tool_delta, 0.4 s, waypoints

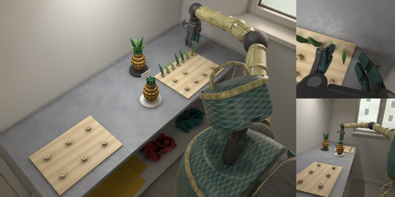R 285 1102 1544, 1 100 0, 70 0 72, 65. Base. Camera 1997, 0 73 68, 100 1 0

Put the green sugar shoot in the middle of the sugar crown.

R500499548500500500469 B500500500
